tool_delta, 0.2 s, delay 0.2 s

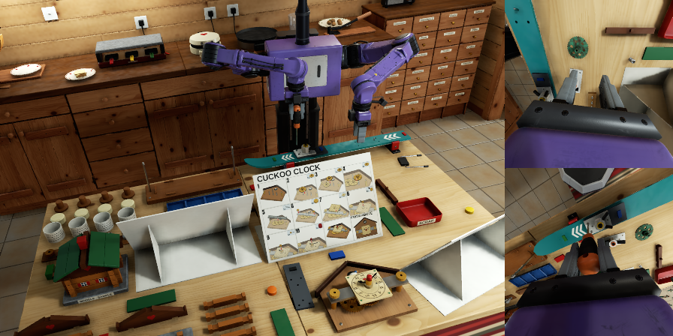R 132 835 1576, 2 100 2, 100 -2 1, 33. L 363 868 1437, 0 100 1, 7 1 -100, 42. Base. Camera 1078, -4 57 82, 100 6 0

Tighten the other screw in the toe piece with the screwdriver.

R501499515500500514468 L500500500 B500500500
